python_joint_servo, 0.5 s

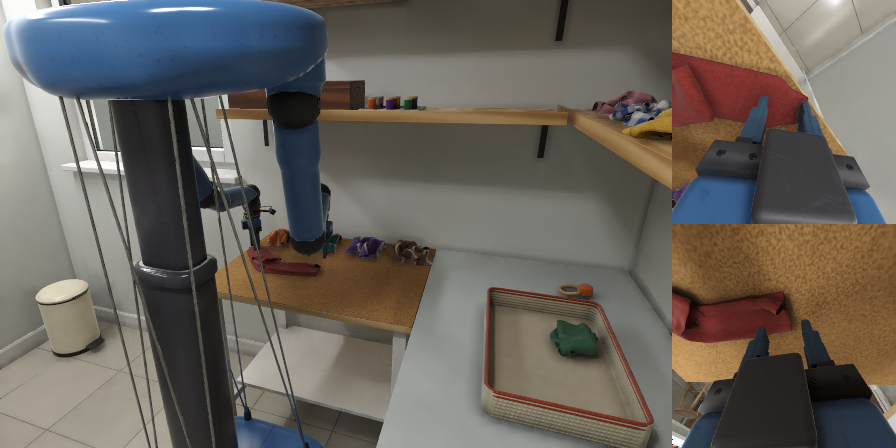R joints -16 10 92 4 -101 10, 479 -87 857, -1 7 -100, 11 -99 -7, 48. L joints 3 30 51 1 -83 129, 597 243 799, -2 -1 -100, 74 67 -3, 44. Torso joints 737. Base. Camera -753 -609 1460, 88 32 -35, 34 -94 -2
right.servo_j([-0.273, 0.168, 1.613, 0.074, -1.766, 0.181])
right.gripper.move(0.048)
left.servo_j([0.058, 0.526, 0.895, 0.013, -1.445, 2.245])
left.gripper.move(0.044)
torso.move(0.737)
base.move(0.000, 0.000, 0.000)

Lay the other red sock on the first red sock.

right.servo_j([-0.273, 0.169, 1.611, 0.074, -1.766, 0.181])
left.servo_j([0.056, 0.531, 0.865, 0.014, -1.422, 2.247])
left.gripper.move(0.034)
